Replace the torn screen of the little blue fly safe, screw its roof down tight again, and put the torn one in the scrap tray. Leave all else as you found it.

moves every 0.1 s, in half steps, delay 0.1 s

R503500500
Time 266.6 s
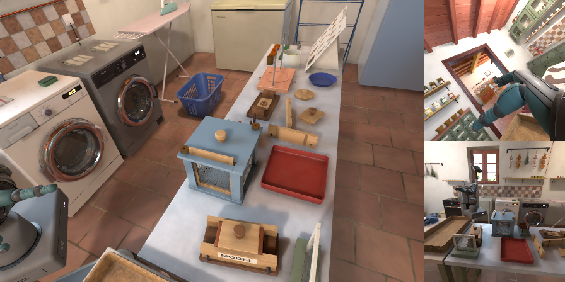C542 R425566292600494498496478402081t513490603i518589604m503590605e306560337

R503496500
R503484500e500484500
R503468500e500468500
R501448499e499452501
R501434499e497446503
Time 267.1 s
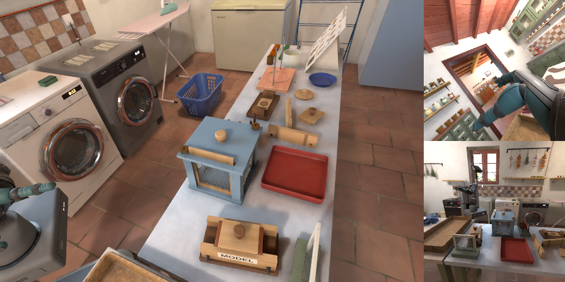C542 R425564292600494498496478402081t513490603i518589604m503590605e306559337

R501434499e497444503
R503438500e499444501
R503444500e500444500
R503444500e500444500
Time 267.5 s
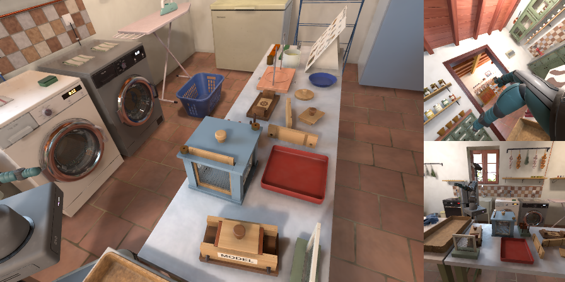C542 R425554291600494498496478402081t513490603i518589604m503590605e306550337

R503442500e500444500
R503444500e500444500
R503444500e500444500
R503450500e501444499
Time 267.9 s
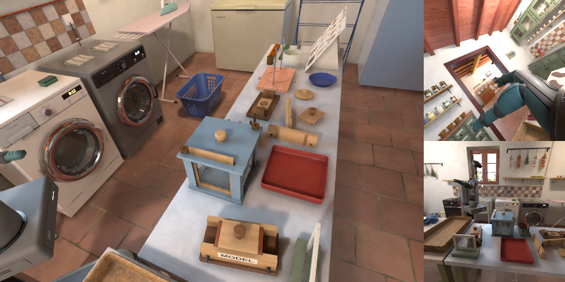C542 R425545292600494498496478402081t513490603i518589604m503590605e306542337

R503460500e503442497
R503476500e501458496
hold
hold
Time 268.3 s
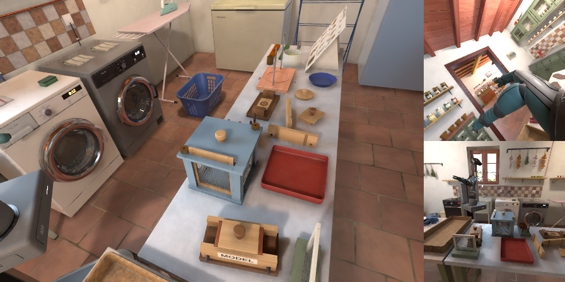C542 R425538292600494497496478402081t513490603i518589604m503590605e306533337

R501498499
hold
hold
B501501499
B503505496
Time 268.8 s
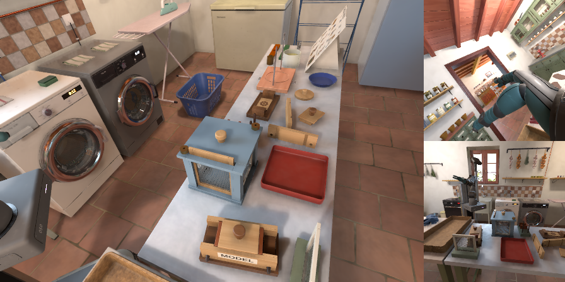C542 R425538292600494498496478402081t513490603i518589604m503590605e306532337

B506511491
B509518486
B512524481
B516530477
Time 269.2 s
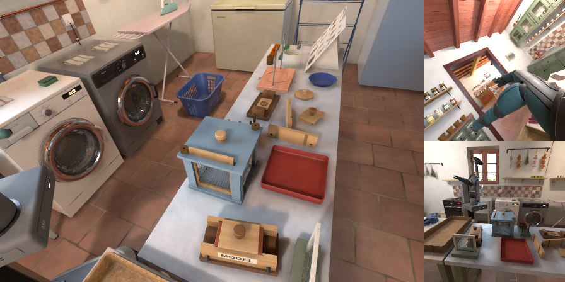C542 R425538294600494495494478403081t513490603i518589604m503590605e307532341

B519535472
B522541468
B525545464
B528550460
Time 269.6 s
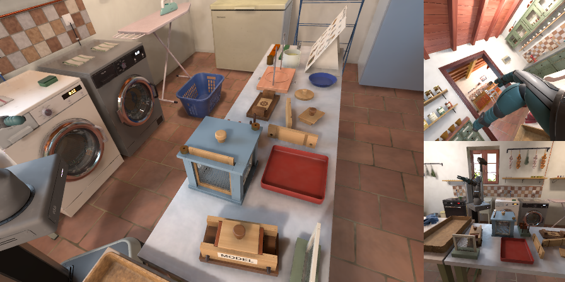C542 R424538302599494487486478403081t513490603i518589604m503590605e310532357

B531554457
B533558454
B535561451
B536564448
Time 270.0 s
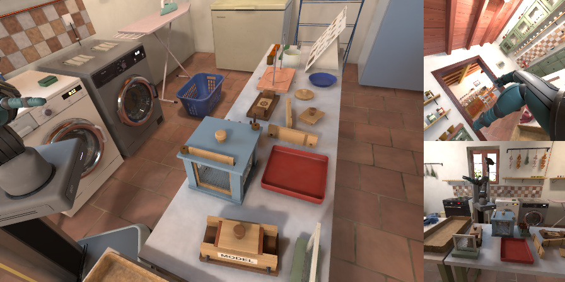C542 R424538314597494475474478406081t513490603i518589604m503590605e317532382

R503500500 B537566447
B538567446
B540568445
B540569444
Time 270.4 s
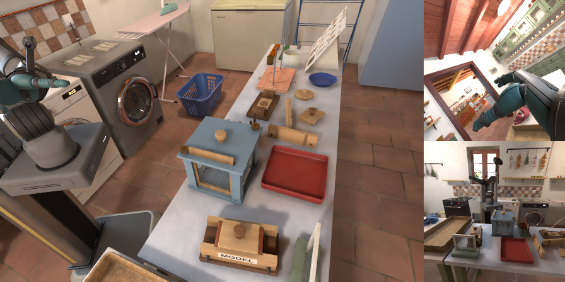C542 R426538329592494461461478411081t513490603i518589604m503590605e330532411

B540570444
B539569444
B539568445
B538566447
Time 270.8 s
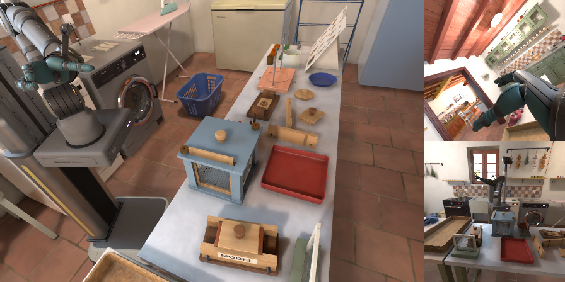C542 R430538344585494447447478418081t513490603i518589604m503590605e348532439

B537564449
B535561451
B533558453
B531554456
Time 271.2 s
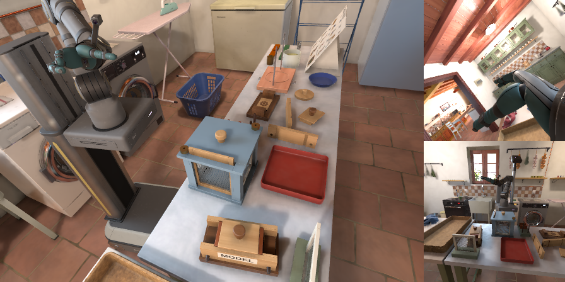C542 R436538356576494436436478426081t513490603i518589604m503590605e369532463

B528550460
B525546463
B522541467
B520536471
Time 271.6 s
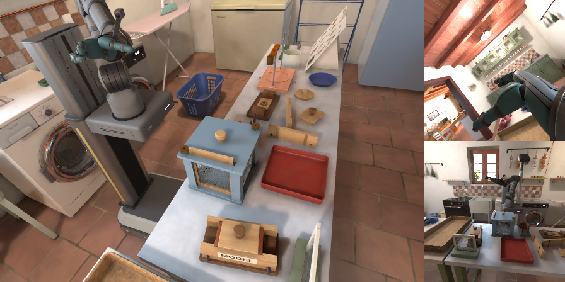C542 R442538365569494428428478434081t513490603i518589604m503590605e387532480

B517530476
B513524481
B509518486
B506512491
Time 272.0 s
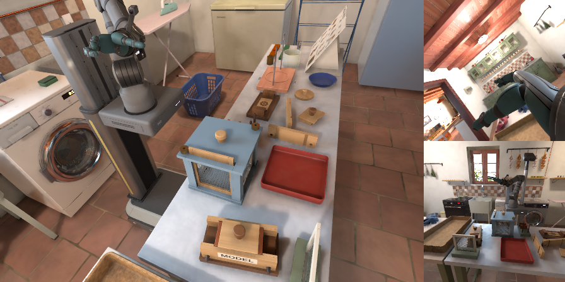C542 R446538370564494423424478438081t513490603i518589604m503590605e400532489

B503506495
hold
hold
hold
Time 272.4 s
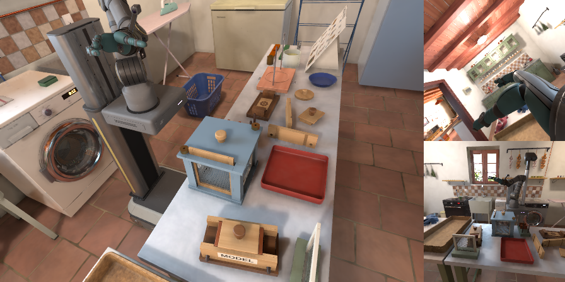C542 R446538371563494423424478439081t513490603i518589604m503590605e403532491

hold
hold
hold
Ri501500500
Ri502500500m501500500
Rm502500500
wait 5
R507502496501498501500
R526506495504490504500
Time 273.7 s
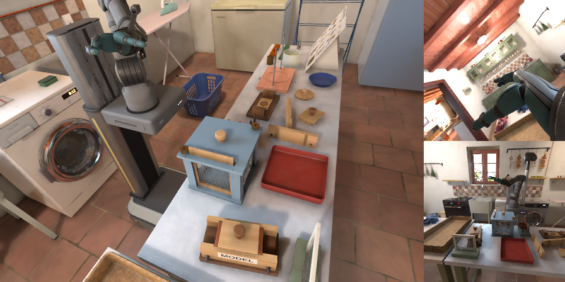C542 R446538371563494423424478439081t513490603i520589604m505590605e403532491

R555516491510480507500e507492485
R592530489518466513500e515488475
R627548491528452517500e522484462
R656570497541442525500e526480449
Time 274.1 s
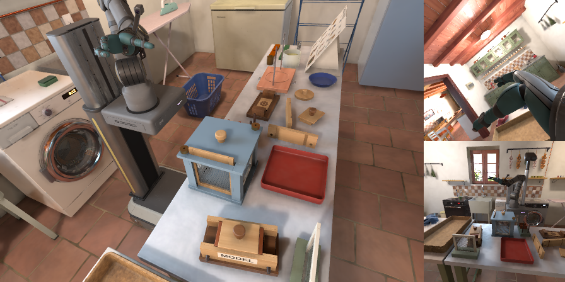C542 R453540370569499428430479432081t513490603i520589604m505590605e404531489

R671598510553434532500e528478437
R672626523564434541500e531478426
R656650538574438551500e532480413
R628666549581446561500
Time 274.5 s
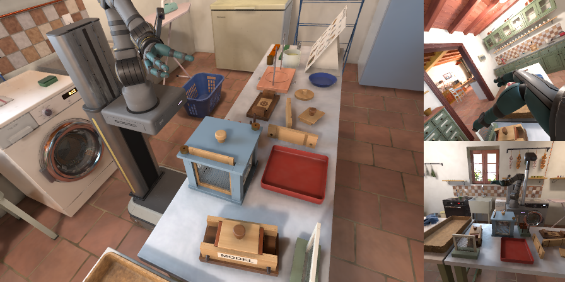C542 R478553372587525457458490410081t513490603i520589604m505590605e408528480

R590670552582458571500
R547662549579474579500
R506644538571490585500
R469616519557506587500
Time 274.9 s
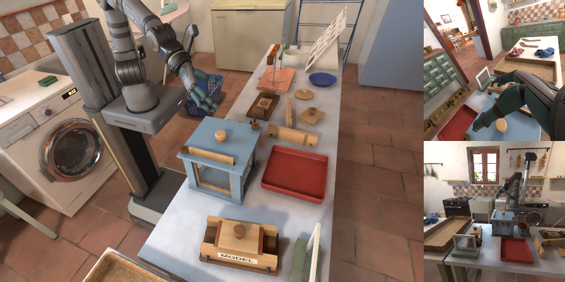C542 R495581381577564498480521404081t513490603i520589604m505590605e413526465

R439584495542520587500
R423552475527532582500e521526396
R414526458513540577500e516530401
R415502446500544566500e511534408
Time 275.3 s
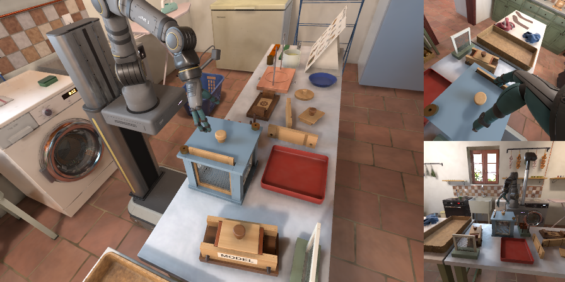C542 R488597383542589516462533414081t513490603i520589604m505590605e417528448

R419486442491546556500e510534421
R427476445485544548500e508532434
R437474452484540538500e505528445
R450476462485532528500e503522458
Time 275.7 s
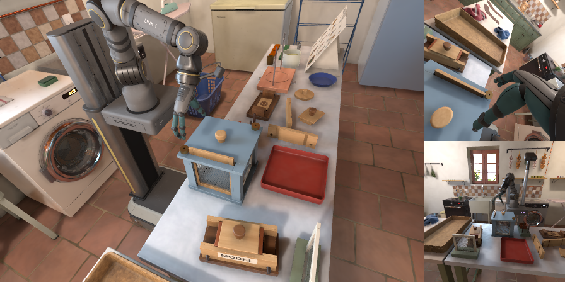C542 R474597375513599508434515426081t513490603i520589604m505590605e419533435

R464482474488524520500e502516470
hold
hold
R499498499
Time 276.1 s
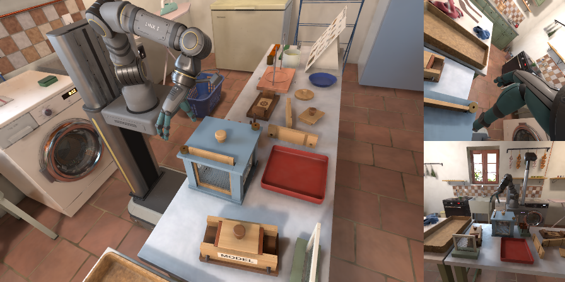C542 R467594369501600500423501437081t513490603i520589604m505590605e419536430

hold
hold
R497516503t500503501i500494501m500497500
R496536507t500504501i500492501m500495500
R496566513t500504501m500495500
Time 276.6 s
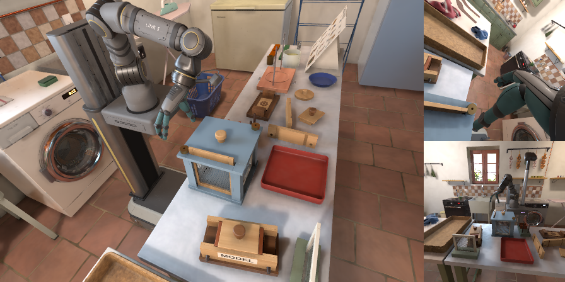C542 R466594369500600500422500437081t513490603i520588605m505589605e419536429

R496584515501500501500t500505501i500495500m500495500
R496594513t500506500i500495500m500495500
R497590508i500495500m500495500
R497574503t500504500i500495500m500495500e503518475
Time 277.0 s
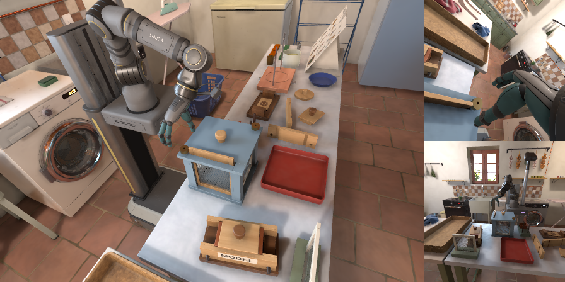C542 R466605371500600500422500437072t513496605i520579605m505583605e420537428

R499556501t500504500i500495500m500495500
R500534500t500505500i500495500m500495500
Ri500495500m500495500
Rt500504500i500495500m500495500
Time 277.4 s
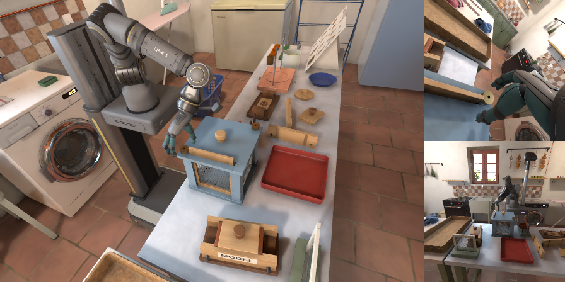C542 R465616372500600501422500437061t513501605i520573605m505577605e420539425

Rt500504500i500495500m500495500
Rt500505500i500495500m500495500
Ri500495500m500495500
Rt500504500i500495500m500495500
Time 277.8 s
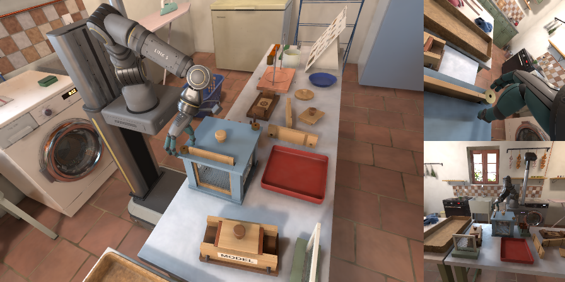C542 R465616372500600500422500437050t513506605i520567605m505571605e420540425

Rt500504500i500495500m500495500
R501498499t500505500i500495500m500495500
Rt500505500i500495500m500495500
Rt500504500i500495500m500495500
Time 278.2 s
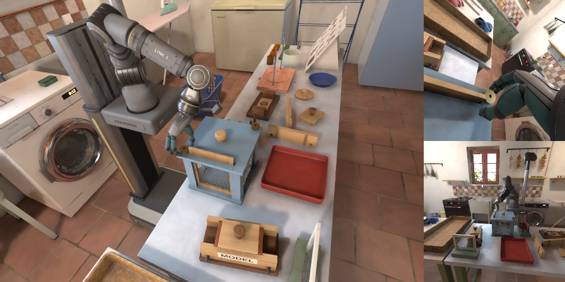C542 R465616372500600500422500437040t513511605i520561605m505565605e420540425

Rt500504500i500495500m500495500
Rt500505500i500495500m500495500
Rt500505500i500499500m500495500
R501500499t500505500m500495500
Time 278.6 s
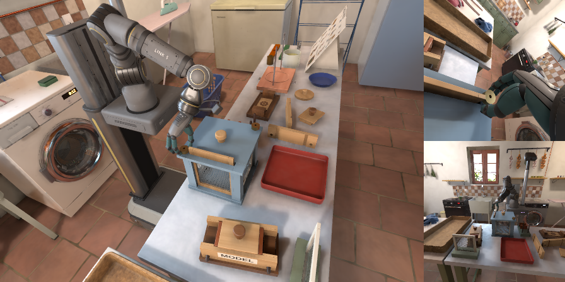C542 R465616372500600500422500437030t513516605i520556606m505559605e420540425

Rt500505500m500495500
Rt500505500m500495500
Rt500505500m500495500
Rt500502500i500498500m500499500
